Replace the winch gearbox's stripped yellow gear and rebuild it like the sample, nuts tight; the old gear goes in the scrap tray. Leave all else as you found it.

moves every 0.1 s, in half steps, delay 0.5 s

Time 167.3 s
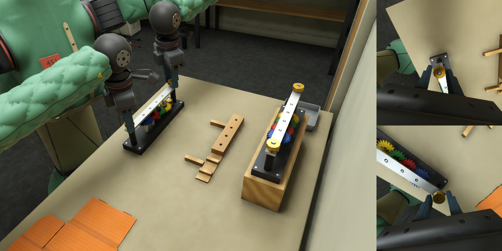C541 R455629398500600500536500407035e364590314 L482629448500600500552500415035e545568556

hold
hold
R498496500500508500500 L498496500500508500500
R498496500500548500500 L498496500500546500500
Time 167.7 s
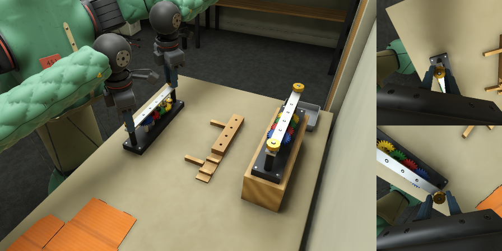C541 R455629398501600500536500407026e364590314 L482629448500600500552500415025e545568556

R498498500500588500500e500488500 L498496500500588500500e504512497
R498498500500608500500 L498496500500608500500
R498498500502608500500 L498496500500608500500
R498498500502610500500e498488500 L498496500500612500500e504518497
R498498500500610500500 L498496500500610500500
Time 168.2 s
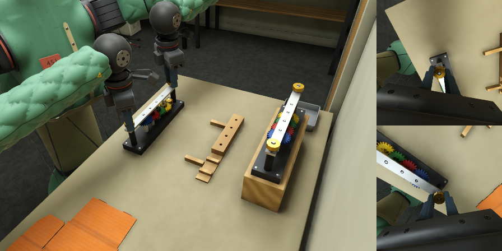C541 R455629398500600500530500404025e364590314 L482629448500600500547500411025e545568556

R498498500500612500500 L498496500500612500500e504516497
R498498500500610500500 L498496500500610500500
R498498500500612500500e496484501 L498496500502610500500e505516491
R498498500500612500500 L498496500502610500500
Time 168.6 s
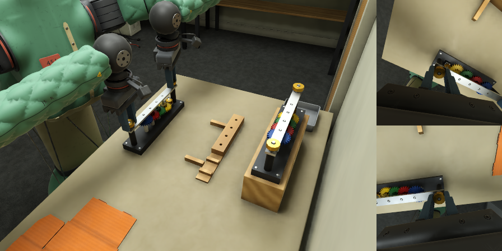C541 R455629398500600500453500412025e363587314 L482629449500600500469500405025e546571556

R496498500500608500500 L496496500500610500500e505518495
R498498500500610498500 L496496500500612500500
R496498500500608500500e498484502 L496496500500608500500e503514494
R496498500500612500500 L496496500500612500500
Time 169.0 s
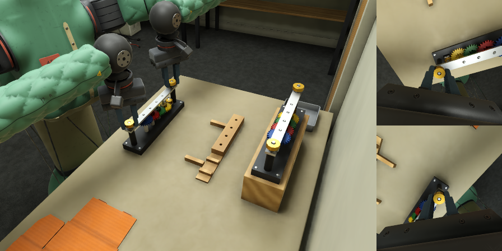C541 R455629398500600500403500477025e363583314 L482629449500600500408500460025e546574556

R496498500500610500500 L496496500502610500500e505512495
R496498500500612500500 L496496500502612500500
R496498500500610500500e501484504 L496496500500608500500
R496498500500608500500 L496496500500608500500
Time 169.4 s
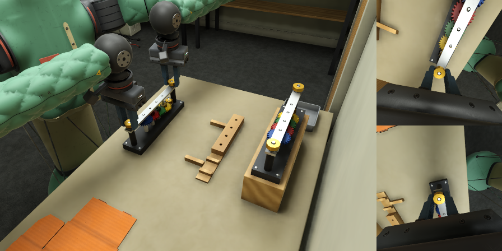C541 R455629398500600500418500557025e362579314 L482629449500600500409500541025e547577555

R496498500500610500500e500480504 L496496500502610500500e505514495
R496498500500610500500 L496496500502610500500
R496498500500610500500 L496496500500612500500e503518494
R496498500500610500500 L496496500500610500500
